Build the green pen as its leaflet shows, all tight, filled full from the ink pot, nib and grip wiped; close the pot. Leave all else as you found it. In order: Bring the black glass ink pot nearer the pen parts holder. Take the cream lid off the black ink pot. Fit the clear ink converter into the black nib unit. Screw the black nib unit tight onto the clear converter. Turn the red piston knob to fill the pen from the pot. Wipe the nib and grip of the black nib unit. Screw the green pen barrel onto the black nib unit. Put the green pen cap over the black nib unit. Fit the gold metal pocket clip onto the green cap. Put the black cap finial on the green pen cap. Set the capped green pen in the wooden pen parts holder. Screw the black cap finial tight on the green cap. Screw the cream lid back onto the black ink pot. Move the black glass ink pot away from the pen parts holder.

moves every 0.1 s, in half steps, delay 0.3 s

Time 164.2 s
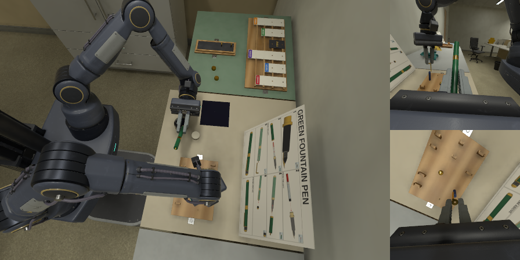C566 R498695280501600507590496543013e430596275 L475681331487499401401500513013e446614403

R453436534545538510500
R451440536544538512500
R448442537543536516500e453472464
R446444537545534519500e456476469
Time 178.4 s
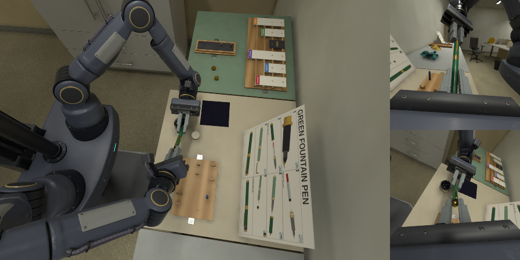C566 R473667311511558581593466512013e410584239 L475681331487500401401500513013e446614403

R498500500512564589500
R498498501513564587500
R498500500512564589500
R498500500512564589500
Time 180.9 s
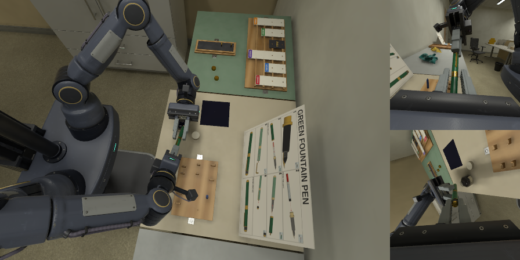C566 R473668311511558581464578449013e409580252 L474674321487500401401500513024e444609400

hold
hold
L498500500500500500485
hold
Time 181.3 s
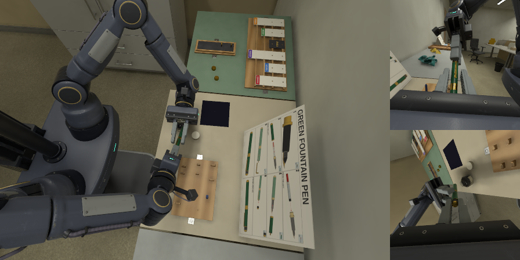C566 R473667311511558581464578449013e409580252 L474671317487500401401500513024e444606398

hold
hold
hold
hold
L498498500500500500495
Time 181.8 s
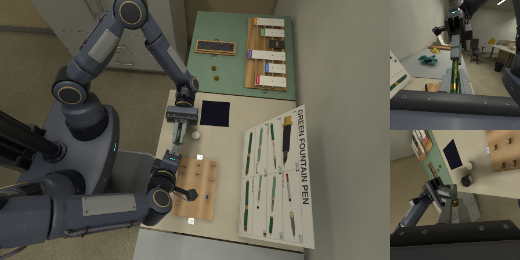C566 R473667311511558581464578449013e409580252 L474671317487500401401500513013e444606398

hold
hold
hold
R498498500500500500510
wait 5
R498498500499496494500
R498498500496474464500
R496500499492450430500
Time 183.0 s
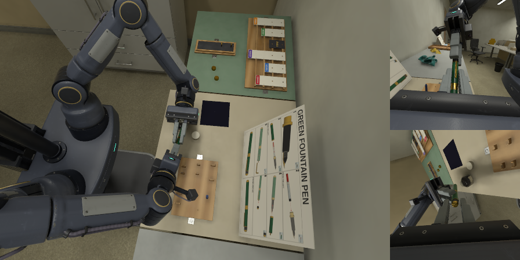C566 R473667311511558581464578449023e409580252 L474671317487500401401500513013e444606398

R498500500487438413500
R498498500486436409500
R498498500488436409500e503504486
R497498497488436411500
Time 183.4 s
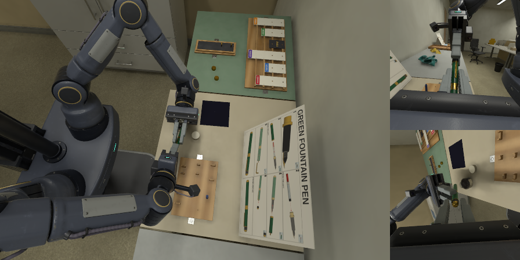C566 R473667311511557581494582443023e410581250 L474671317487500401401500513013e444606398

R498498500488436409500
R498498500488436409500
R498500500488436409500
R498498500488436409500
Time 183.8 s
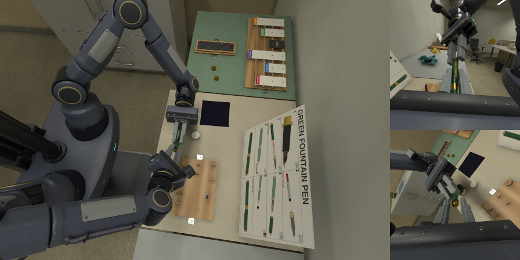C566 R473667311511558581568555452023e410582247 L474671317487500401401500513013e444606398

R498498500488436411500
R496498499486436409500
R498500500486436409500
R498498500488436411500
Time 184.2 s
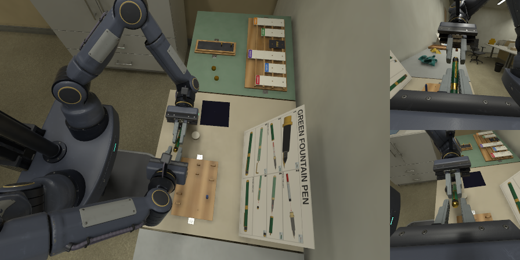C566 R473667311511557581599494491023e410583242 L474671317487500401401500513013e444606398

R498498500488436409500
R498498500488434409500
R496500499486434409500
R498500500488436409500
